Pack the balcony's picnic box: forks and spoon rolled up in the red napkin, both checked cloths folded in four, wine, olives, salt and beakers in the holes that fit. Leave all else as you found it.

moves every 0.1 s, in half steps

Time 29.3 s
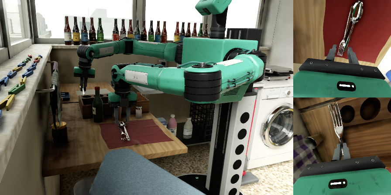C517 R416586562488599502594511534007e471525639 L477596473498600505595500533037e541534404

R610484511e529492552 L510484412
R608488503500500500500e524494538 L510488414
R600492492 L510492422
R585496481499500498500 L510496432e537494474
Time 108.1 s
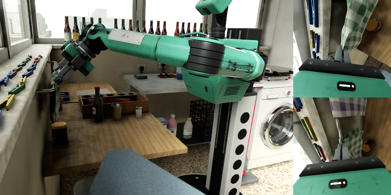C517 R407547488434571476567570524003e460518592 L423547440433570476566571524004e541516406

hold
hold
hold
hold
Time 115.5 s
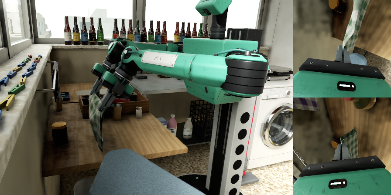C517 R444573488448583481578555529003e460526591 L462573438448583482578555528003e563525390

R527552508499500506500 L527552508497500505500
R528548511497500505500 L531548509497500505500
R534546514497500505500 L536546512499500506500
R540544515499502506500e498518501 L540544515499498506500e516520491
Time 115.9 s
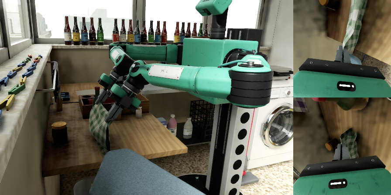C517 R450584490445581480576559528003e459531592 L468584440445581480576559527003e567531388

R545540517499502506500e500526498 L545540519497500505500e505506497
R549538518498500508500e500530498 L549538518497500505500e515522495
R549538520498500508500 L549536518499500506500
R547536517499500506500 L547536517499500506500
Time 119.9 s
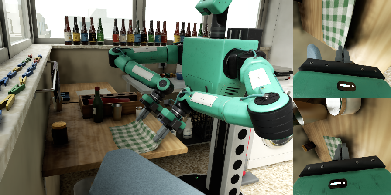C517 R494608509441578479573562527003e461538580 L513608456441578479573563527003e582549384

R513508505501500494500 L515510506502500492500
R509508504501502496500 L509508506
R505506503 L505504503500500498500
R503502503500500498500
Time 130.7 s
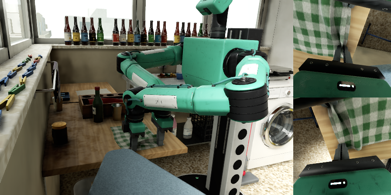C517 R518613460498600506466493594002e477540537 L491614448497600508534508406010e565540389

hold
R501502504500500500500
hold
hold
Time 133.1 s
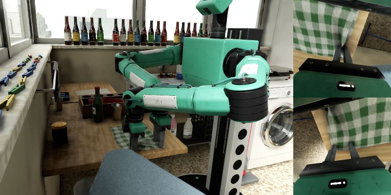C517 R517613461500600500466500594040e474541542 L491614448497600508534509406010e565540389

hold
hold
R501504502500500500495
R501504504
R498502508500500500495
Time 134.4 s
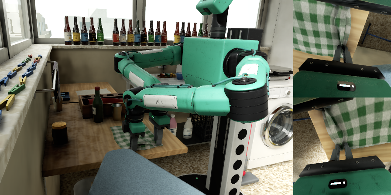C517 R516613463500600499466501594017e473541544 L491614448497600508534509406010e565540389

R498502510502500500500
R498502510502500500497
R498504508
R498504508500500500497
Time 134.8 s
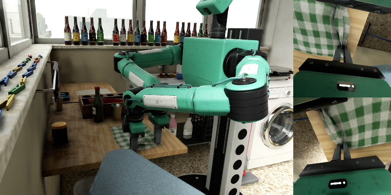C517 R516613464500600500466500594008e473541545 L491614448497600508534509406010e565540389

R498502510
R498504510
hold
hold
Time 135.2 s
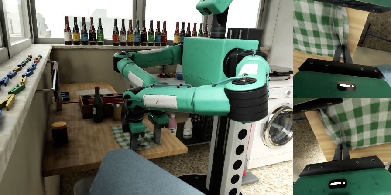C517 R515613465500600499466501594004e472540546 L491614448497600508534509406010e565540389

R499502504502500500497
hold
R501504504
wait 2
R501502504500500500504
hold
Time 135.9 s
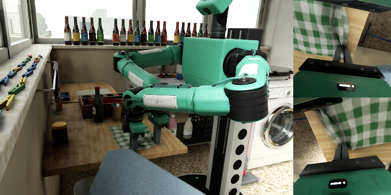C517 R515613465500600500465500594002e472540546 L491614448497600508534509406010e565540389

hold
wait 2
R501494504 L501492504
R501484502 L501482506498500500500
R501472502 L498468510496500499500
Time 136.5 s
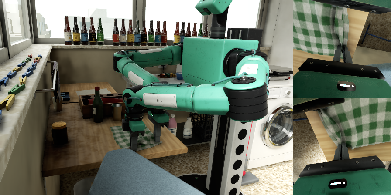C517 R515612465500600500465500594002e472540546 L491612448498600507534508406010e565540389

R503464503 L497460514492500498500
R501464506496502499500 L496458518490500498500
R500468510495500497500 L495460521489500495500
R494470515493500496500 L492464525489500495500e460474522
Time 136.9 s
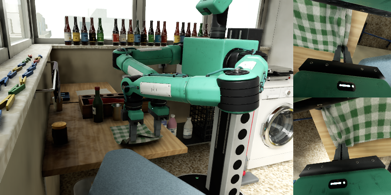C517 R515605466501600497466503594002e471536548 L490603452500600501534501406010e561535391

R493472521492500498500 L491466531489500495500
R492476525490500498500 L490470533488500497500
R494482525491500496500 L490474533489500495500
R492484525493500496500 L490478533489500495500
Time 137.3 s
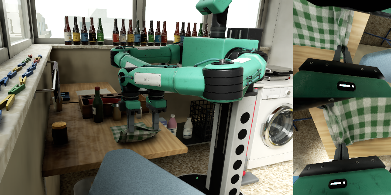C517 R513600471503600491466510594002e467535556 L487598458503600493534492406010e552531396

R492486527492500498500 L489482537491500496500
R491488531492500498500 L489484539490500498500
R491490531493500496500 L487484538490500498500
R492492527493500496500 L490490535490500498500
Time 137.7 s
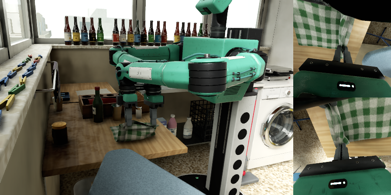C517 R511598477505599486466515593002e464534564 L485595465505599486534485407010e543528403

R493496521494500499500 L494494525
R497498512 L497498514498500500500
R501498504
hold
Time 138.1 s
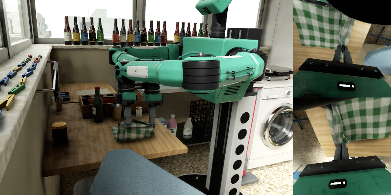C517 R511598479506599484466517593002e463535568 L484594468506599484534483407010e540528406

L502498500
L501498504
R500498508498500500500 L500498510498500500500
R497500514496500499500 L496498518494500499500e481494518
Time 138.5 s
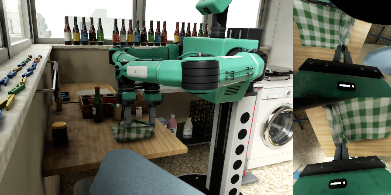C517 R511598479506598483466518592002e463535569 L484594469506598483534482407010e539528406

R495500523492500498500 L492500527493500496500e470494530
R491502529491500496500 L490502535493500496500e464494539
R491502531491500496500 L489504539490500498500e464502539
R491504531491500496500 L489506537490500498500e463504543
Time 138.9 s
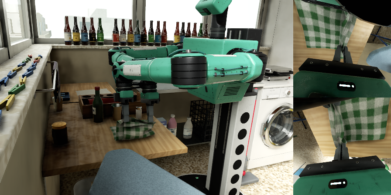C517 R508598485508597477467524591002e461537578 L481595475508597477533476409010e533527413

R491504529492500498500 L490506535490500498500e465500543
R493508529492500498500 L490510535493500496500
R492506527490500498500 L488508534493500496500
R492510527489500495500 L490514533490500498500
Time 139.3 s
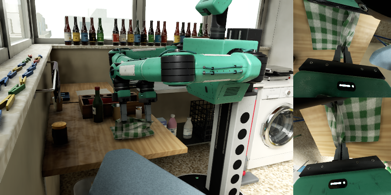C517 R507600491510595471467531589002e460540588 L478597482511595471532469411010e526527422

R491512529489500495500e501516556 L491516531490500498500
R492514527489500495500e501512556 L491518531490500498500
R492516527488500497500e503516556 L491520529490500498500
R492518525488500497500e506522555 L493522529491500496500
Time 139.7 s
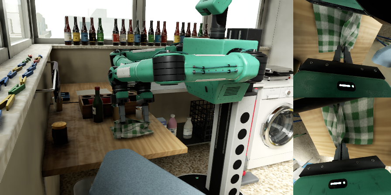C517 R504603496513592463468539586002e460543600 L476602488513593464532462413010e520529432

R492518525489500495500e510528556 L492522527493500496500
R495520523489500495500e510526556 L494524525492500498500
R495518519489500495500 L495520519492500498500
R497510514490500498500 L497512514
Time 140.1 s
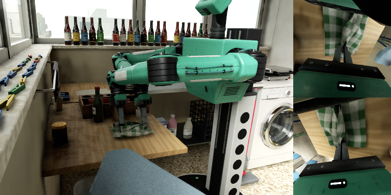C517 R503607501516588455470547583002e462548611 L474606493515590459531456415010e516532440

R499504506 L499506506498500500500
R502500500
hold
hold
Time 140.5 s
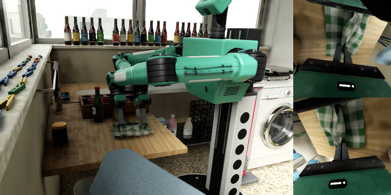C517 R503607501516587454470548582002e463549613 L474607494515590459531456416010e515532442

hold
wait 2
R503498497 L505498497
hold
hold
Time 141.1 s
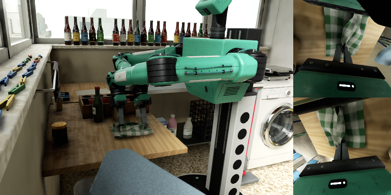C517 R503607501516588454470548582002e463549613 L474607494515590459531456416010e516532441

hold
R501504502502500500500 L501502504502500500500
R501506506504500501516 L498506508504500501512
R500506510504500501500 L498506510503500503500
R497502514505500503516 L497504512505500503510
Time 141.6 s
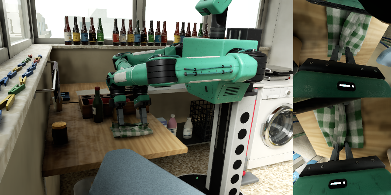C517 R502609502516588456470547583018e463549613 L474608495515591461531458415022e515533442

R496502516513500505500 L499504514509500504500
R496504518519500506500 L496504516515500506500
R495504519524500510500 L495504519523500507500
R494504525526500510500 L492502525526500510500
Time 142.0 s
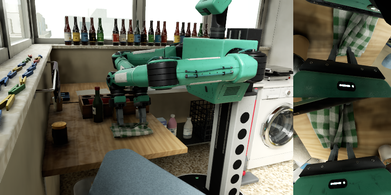C517 R501610506512594467468535588026e462546610 L473609499511595470532468411030e516535439

R491500531530500511500 L492500527526500510500
R490498533530500511500 L491498531526500510503
R490494533528500511500 L491494529524500510500
R493490529525500508500 L492488525521500507500
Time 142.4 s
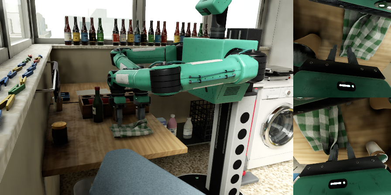C517 R498610513504599487466514593026e460540604 L470609505504599488534487407033e519539435

R496472518517500506500 L496474516515500506500
R501456504511500505500 L501458504511500505500e508482481
R509442490509500504500 L507442489509500504500
R511438480510500502503 L510438476507500504500
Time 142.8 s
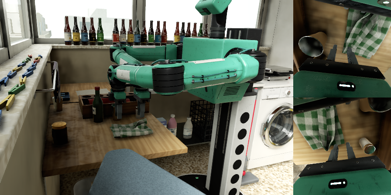C517 R498602515501600497466503594026e460533599 L470602506501600498534497406033e521536430

R509452479 L509452461506494501500
R508470483502500500504 L505464452502488500504
R508476485e500480482 L505468435500480500500
R506472481500500500503e501478480 L504460419500474500503
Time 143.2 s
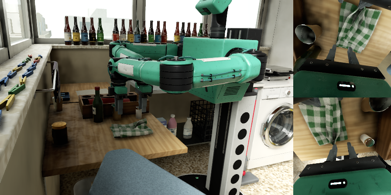C517 R499594511500600500466500594033e459528594 L471593496500600500542500409037e526532422

R509476478e502486476 L505460409500470500500
R510484476 L507468409500470500500
R506488475 L505468415500468500500e541480454
R507498477500500500503 L505474417500464500500
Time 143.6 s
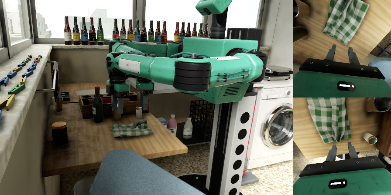C517 R500590506500600500466500594036e460525588 L472586477500600500561500421040e536528410

R505500477 L504476421500464500500
R504500474 L506478421500464498503
R504502472 L508480422500464498500
R504504474500500500504 L507482424498462500500
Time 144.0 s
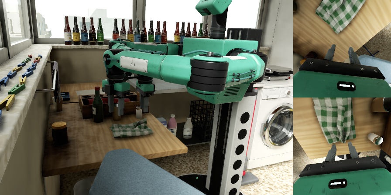C517 R501591500500600500466500594039e460526583 L472582461500600501579500439043e545527402

R502506474 L507484428498462500500e535490473
R500506473 L508488432500464500500e532490477
R501506478 L506492446500472500500
R501506486 L507496463500480500500
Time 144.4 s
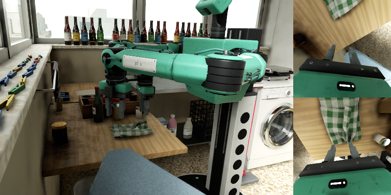C517 R501592494500600500466500594043e461527577 L474580446500600501592500461043e552525396

R501502494 L502496482498488500500
hold
R501498502
hold
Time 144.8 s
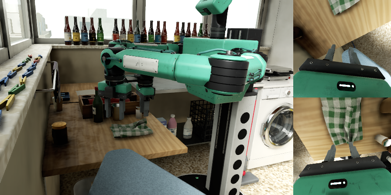C517 R501593493500600500466500594043e461527576 L474579444500600500594500466043e553525395

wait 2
R501500504
L501498504
R501498504
hold
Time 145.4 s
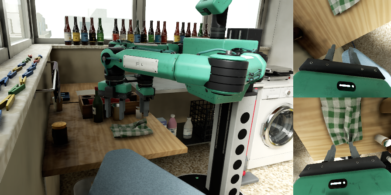C517 R501593494500600500466500594043e461527577 L474579444500600500594500466043e553525395

hold
hold
R494504490
R485512478502500500503
R477520466 L501498502
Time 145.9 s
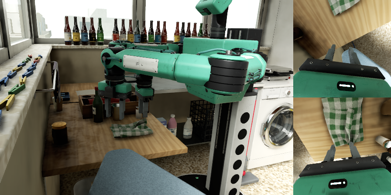C517 R499594491500600501466499594046e461528575 L474579444500600500594500466043e553525395

R475526459503500503500
R478530462503500503500
R481532469
R481536475502500500500
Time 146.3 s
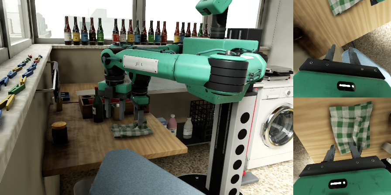C517 R494601483499600503466496594046e463532568 L474579444500600500594500466043e553525396

R484540480502500500500
R489538485
R494534490501500502500
R499528496
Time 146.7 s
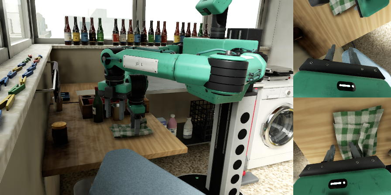C517 R492609480498600505466495594046e464536564 L474579444500600500594500466043e553525396

R500522500
R501516502
R501514504
R501508502
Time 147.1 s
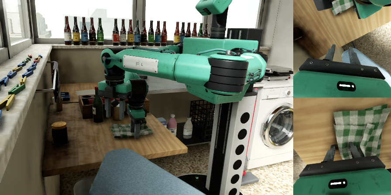C517 R492613479498600505466494594046e465538563 L474579444500600500594500466043e553525396

R500504502
hold
hold
R501502502496500499500
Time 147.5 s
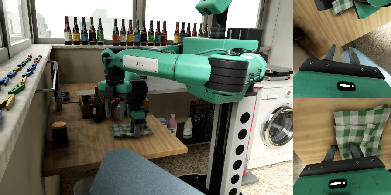C517 R492614479498600505466494594046e465539563 L474579444500600500594500466043e553525395

R501502502494500499495
R499502504
R499502506500500500495
R500502508
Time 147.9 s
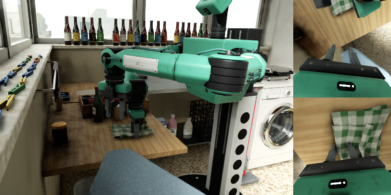C517 R491613480498600504466496594036e464539564 L474579444500600500594500466043e553525396

R500502508500500500495
R498502510
R498502508500500500495
R500502508
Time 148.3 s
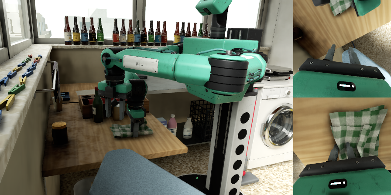C517 R491613481498600504466496594026e464539565 L474579444500600500594500466043e553525396

R500504508500500500495
R498502510
R498502510500500500495
R500502510
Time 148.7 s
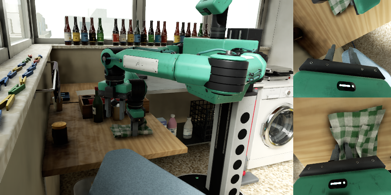C517 R490613482498600504466496594017e464538566 L474579444500600500594500466043e553525396

R500502508502500500495
R500502508
R498502508500500500496
R498502510
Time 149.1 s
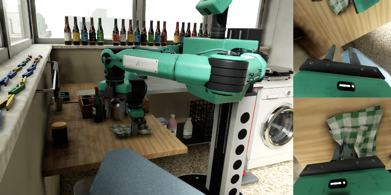C517 R490613483498600504466495594009e463538567 L474579444500600500594500466043e553525396

R498502510500500500497
R500502510502500500500
R500502508
R501502506
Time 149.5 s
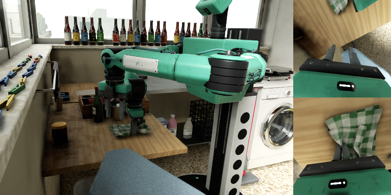C517 R490613484498600505465494594004e463538568 L474579444500600500594500466043e553525396

R501502504500500500497
R501502504
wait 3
R501502504500502500504
hold
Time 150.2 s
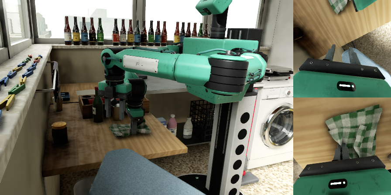C517 R490613484498600505466494594003e463538568 L474579444500600500594500466043e553525396

hold
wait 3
R501498502
R501494502
R501486502498500500500
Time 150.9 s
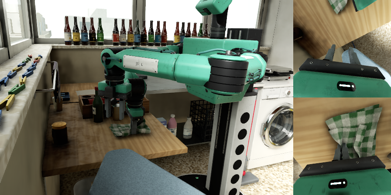C517 R490613484498600505466494594003e463538568 L474579444500600500594500466043e553525396

R499478504496500499500
R499472504496500499500
R501470506497498497500
R500468508497498497500
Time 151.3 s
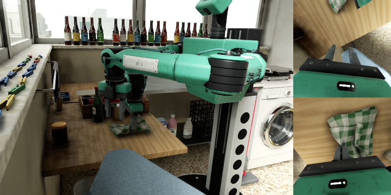C517 R490607485499600503465497594003e462536570 L474579444500600500594500466043e553525396

R498466510496500499500
R498470510496500499500
R498476510
R499486506498500500500
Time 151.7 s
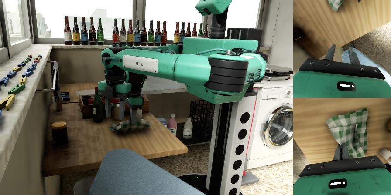C517 R489602487500600500465500594003e461533574 L474579444500600500594500466043e553525396

hold
hold
hold
hold
R500490508
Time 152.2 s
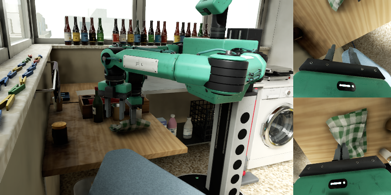C517 R489602487500600500465500594003e461533574 L474579444500600500594500466043e553525396

R499478514
R499464522
R500456527
R497448530
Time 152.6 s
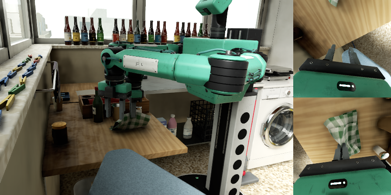C517 R488594491500600500465500594003e461529578 L474579444500600500594500466043e553525396

R499446531e497468530
R501446533e499464531
R500444535e498470534
R502440535e500470535
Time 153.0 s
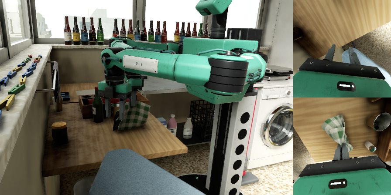C517 R488583498500600500466500594003e460522585 L474579444500600500594500466043e553525396

R504440536e501472531
R507442532e501476529
R507440532e503470530
R509442531e504472528
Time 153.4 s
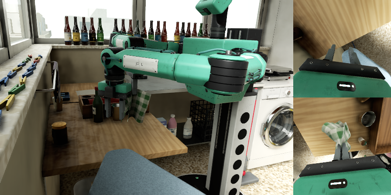C517 R489571504500600500466500594003e461516592 L474580444500600500594499466043e553525396

R510442529
R509452525
R508466518
R504482509
